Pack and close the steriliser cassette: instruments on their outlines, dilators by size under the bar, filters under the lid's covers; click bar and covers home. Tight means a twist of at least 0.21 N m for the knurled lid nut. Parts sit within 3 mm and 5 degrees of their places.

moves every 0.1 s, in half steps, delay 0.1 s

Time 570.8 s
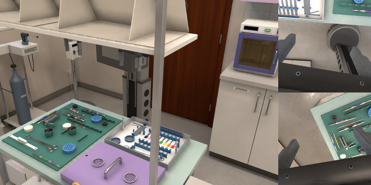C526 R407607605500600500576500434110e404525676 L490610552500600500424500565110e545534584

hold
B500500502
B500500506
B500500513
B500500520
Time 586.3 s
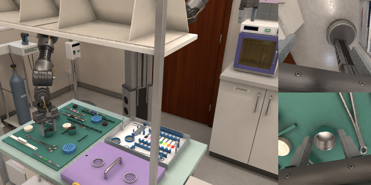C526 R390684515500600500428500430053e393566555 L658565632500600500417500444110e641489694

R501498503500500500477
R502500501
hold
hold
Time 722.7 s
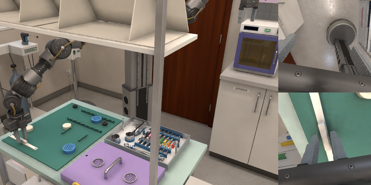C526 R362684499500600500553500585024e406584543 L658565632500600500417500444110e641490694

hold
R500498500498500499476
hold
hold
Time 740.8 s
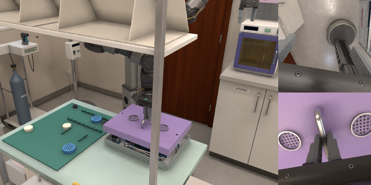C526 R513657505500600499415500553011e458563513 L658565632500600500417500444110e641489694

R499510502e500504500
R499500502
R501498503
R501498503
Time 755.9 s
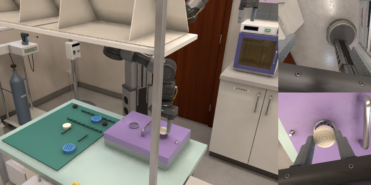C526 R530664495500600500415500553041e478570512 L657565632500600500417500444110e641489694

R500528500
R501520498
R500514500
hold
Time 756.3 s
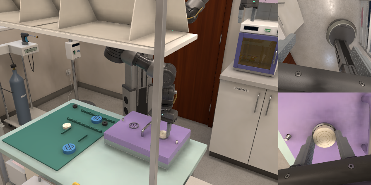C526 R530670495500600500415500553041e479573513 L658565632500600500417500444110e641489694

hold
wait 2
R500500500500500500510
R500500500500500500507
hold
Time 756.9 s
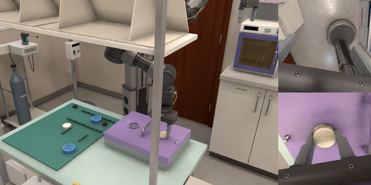C526 R530670495500600500415500553041e479574513 L658565632500600500417500444110e641489694

hold
hold
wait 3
R500484500
R494466501
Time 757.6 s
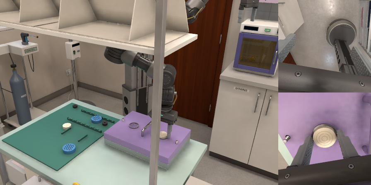C526 R530670495500600500415500553048e479574513 L658565632500600500417500444110e641489694

R478444507500498500500e471460492
R453440516500494500500
R421452523500490500500
R396476531500488500500
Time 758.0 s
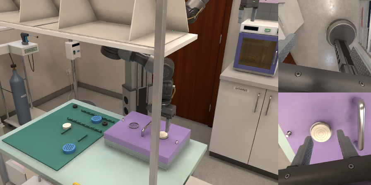C526 R526662496500600500414500551048e473568512 L658565632500600500417500444110e641489694

R381494535502486501500
R380500536502486501503
R383500536502486501500
R385500537500486500500
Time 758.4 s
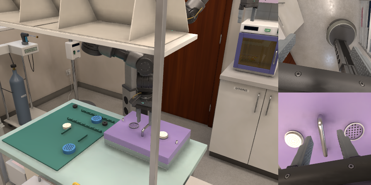C526 R506659502500600500410500544051e452566514 L657565632500600500417500444110e641489694

R383500539500486500500e387494541
R382500538500486500500e389490548
R382500538502486501500
R380500536502486501500
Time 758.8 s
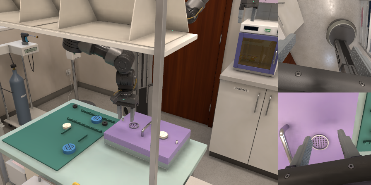C526 R484659509500600499406500535051e430564522 L658565632500600500417500444110e641489694

R383500536500486500500
R383500536500486500500
R383500536500486500500
R382500538502486501503
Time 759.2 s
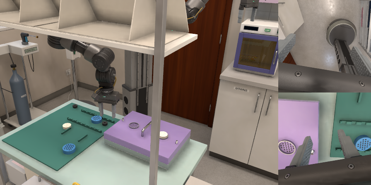C526 R461659516500600499403500526051e410564535 L657565632500600500417500444110e641489694

R382500538500486500500
R382500538500486500500
R383500536500486500500
R382500538502486501500e442502606
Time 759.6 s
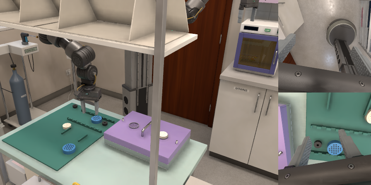C526 R439659523500600500401500517054e394563554 L657565632500600500417500444110e641489694

R383500536500486500500
R387504537500486500500
R401522531499488502500
R425540524499490502500
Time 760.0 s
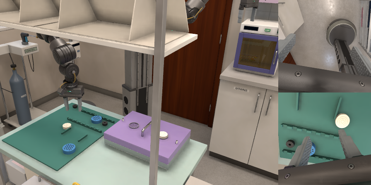C526 R417659530501600500400501508054e383563573 L657565632500600500417500444110e641489694

R455548513
R482540505
R496526499
hold
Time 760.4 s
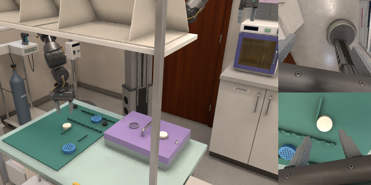C526 R407667534500600500400500503054e382563578 L657565632500600500417500444110e641489694

R500500500500500500500
hold
hold
R502512501
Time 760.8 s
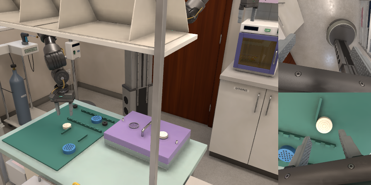C526 R407668534500600500400500503054e382563577 L657565632500600500417500444110e641489694

R502526501e504510491
R502544501e509512477
R503554499e512514472
R502560501e517506458
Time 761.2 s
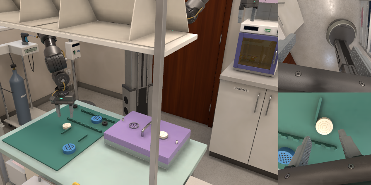C526 R407672534500600500400500503054e383564575 L658565632500600500417500444110e641489694

R500558500e520502453
R499548502e520496453
R500532500e517498465
R500516500
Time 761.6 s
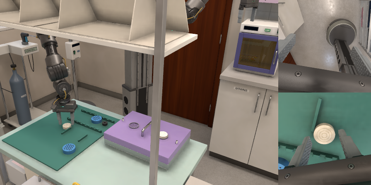C526 R407683534500600500400500503054e386565567 L657565632500600500417500444110e641489694

R500506500
hold
R501500503500500500479
hold
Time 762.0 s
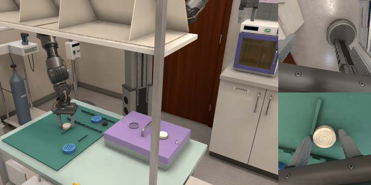C526 R407685534500600500400500503054e387565564 L657565632500600500417500444110e641489694

R500500500
hold
hold
hold
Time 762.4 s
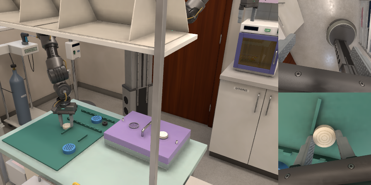C526 R407685534500600500400500503042e387565564 L657565632500600500417500444110e641489694

R500484500
R500464500e488486521
R500436500e480478540
R502414501
R507396500
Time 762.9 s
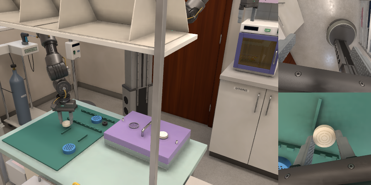C526 R407680534500600500400500503042e386563568 L657565632500600500417500444110e641489694

R518390498
R550410491
R585440483
R611472477
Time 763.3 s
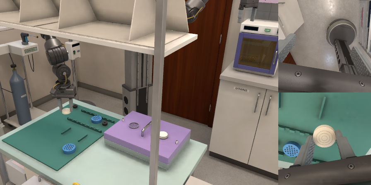C526 R410660534500600499400500504042e382558577 L657565632500600500417500444110e641489694

R619492475
R622500475
R624500476
R622498477
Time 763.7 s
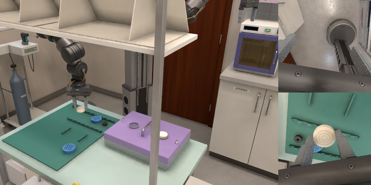C526 R432657529500600500400500503042e389560562 L658565632500600500417500444110e641489694

R621500479
R621500476
R624500476
R624498476e602508408
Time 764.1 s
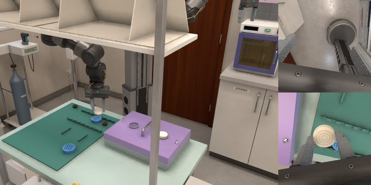C526 R455657524500600500400500504042e402564543 L657565632500600500417500444110e641489694

R622500477e609506415
R621498476e611500423
R620502478e613506435
R607510479e604508448
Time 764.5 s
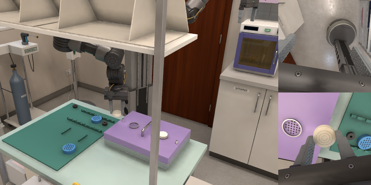C526 R478657520500600500400500503042e422566526 L658565632500600500417500444110e641489694

R587520482e589512462
R553530490e556514478
R525532495
R506526499
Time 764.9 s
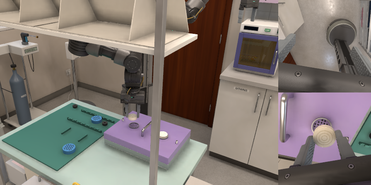C526 R495660516499600500400499503042e440568518 L658565632500600500417500444110e641489694

R500514500
R499506502
R499504502
hold
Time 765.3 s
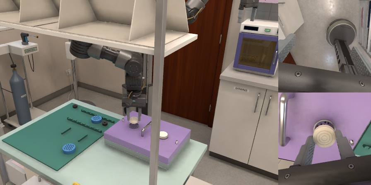C526 R496664516500600500400500504042e441570517 L657564632500600500417500444110e641489694

hold
hold
hold
R500510500
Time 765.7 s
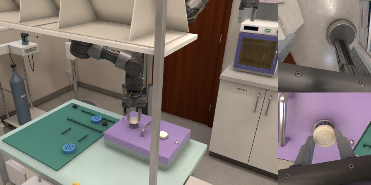C526 R496664516500600500400500503042e441570518 L658565632500600500417500444110e641489694

R500522500
R500530500
R500526500
R500520500
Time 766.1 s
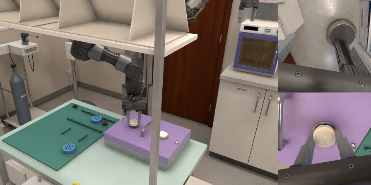C526 R496668516500600500400500503042e442572518 L658565632500600500417500444110e641489694

R500514500
R500506500
hold
hold
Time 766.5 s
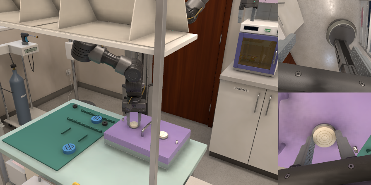C526 R496670516500600500400500503042e442574518 L657565632500600500417500444110e641489694

hold
R500500500500500500510
R500500500500500500507
hold
hold
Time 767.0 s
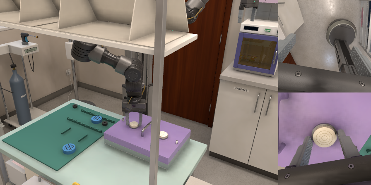C526 R496670516500600500400500503050e442574518 L657565632500600500417500444110e641489694

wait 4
R498484499
R496466499
R481446492
R460440484500500500504
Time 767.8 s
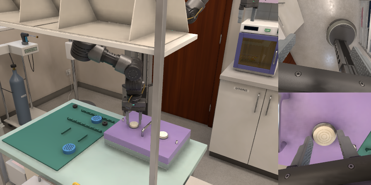C526 R496668516500600500400500503049e441572518 L658565632500600500417500444110e641489694

R428452470
R405474461500500500507
R388492454
R386500453500500500503
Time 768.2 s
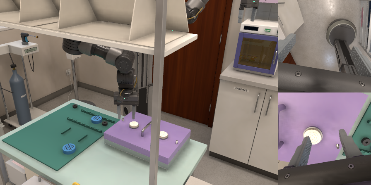C526 R484659511500600500400500503056e429567522 L658565632500600500417500444110e641489694

R386502453
R388500454500500500504e441490540
R391498454e447486539
R391498454
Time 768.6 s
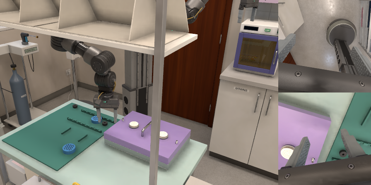C526 R463659503500600500400500503063e415566531 L657565632500600500417500444110e641489694

R388500454
R386500453499500502506
R388502452
R392506455
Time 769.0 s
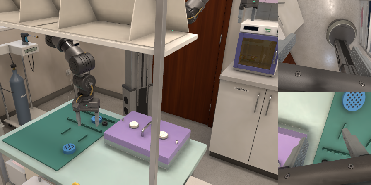C526 R442659494501600500400501503069e407564537 L658565632500600500417500444110e641489694

R408522464
R432540472
R461546483
R484540491
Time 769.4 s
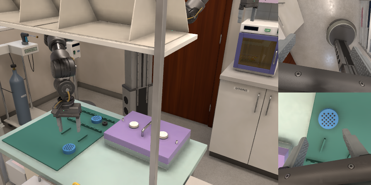C526 R424663487500600500400500503069e407566538 L657565632500600500417500444110e641489694

R498524499
hold
R500500500
hold
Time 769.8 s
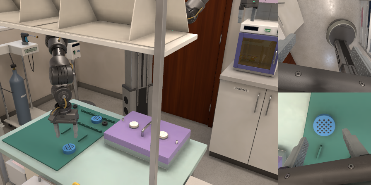C526 R422668486500600500400500503069e408567537 L657565632500600500417500444110e641489694

R500500500
R500506500
R500518500
R502534501
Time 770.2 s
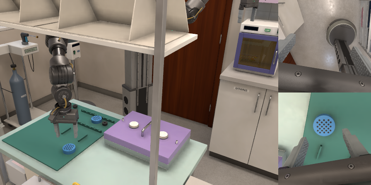C526 R422668486500600500400500503069e408567537 L657565632500600500417500444110e641489694

R502552501
R502560501
R500564500
R500556500
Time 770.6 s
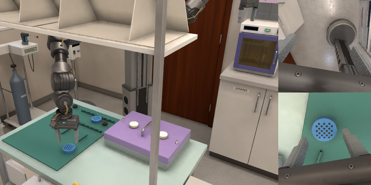C526 R422677486500600500400500503069e411571535 L657565632500600500417500444110e641489694

R500544500
R500526500
hold
R499502502
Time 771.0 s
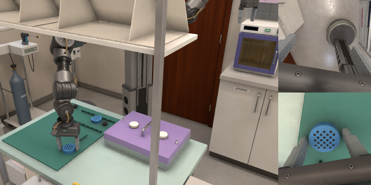C526 R422686486500600500400500503069e415575533 L657565632500600500417500444110e641489694

hold
R500500500500500500479
hold
hold
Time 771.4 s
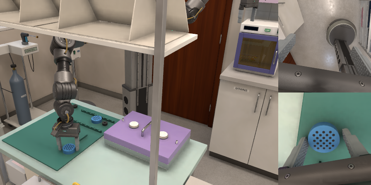C526 R422686486500600500400500503069e415576533 L657565632500600500417500444110e641489694

hold
hold
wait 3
R500482500
R500462500
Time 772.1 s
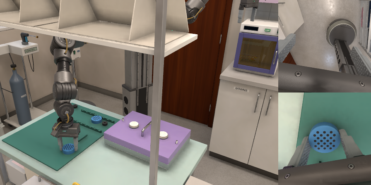C526 R422686486500600500400500503057e415576533 L657565632500600500417500444110e641489694

R500432500
R502410501
R509390501
R524388504
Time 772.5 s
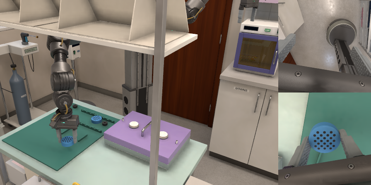C526 R422673486500600499400500503057e410570536 L657565632500600500417500444110e641489694

R557414505e493468503
R592448507
R618478508
R627492510
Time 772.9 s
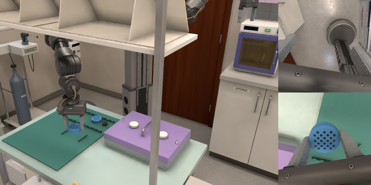C526 R434658487500600499400500503057e408564537 L657564632500600500417500444110e641489694

R627500512
R625500513
R625500513
R626498511e572502455
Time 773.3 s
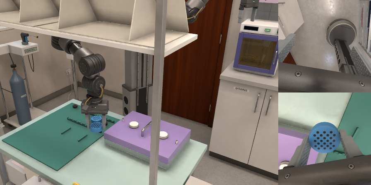C526 R458658489499600500400499503057e417565530 L658565632500600500417500444110e641489694

R629500511e583500453
R629500511e589498455
R627500510
R626500511
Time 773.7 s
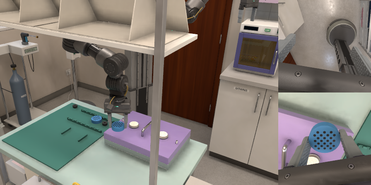C526 R482658491500600500400500503057e432565521 L657565632500600500417500444110e641489694

R626498511501500498500
R625500513e607492472
R625500513e611492477
R626498511e617490481
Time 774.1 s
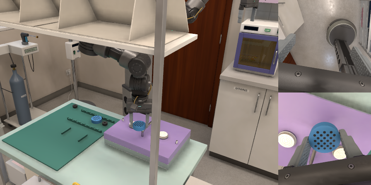C526 R505658493500600500400500503057e451566514 L657565632500600500417500444110e641489694

R617500510e612488489
R601502509e601486494
R569510506e572500498
R538520504
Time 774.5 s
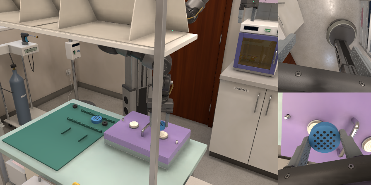C526 R527658494500600500400500503057e472563512 L658565632500600500417500444110e641489694

R513520502
R503512499
R498506499
hold
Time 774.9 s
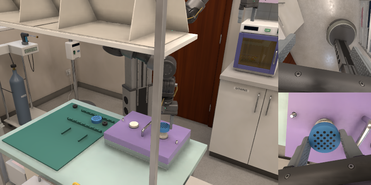C526 R530661495500600500400500503057e478566512 L657565632500600500417500444110e641489694

R500502500
hold
hold
hold
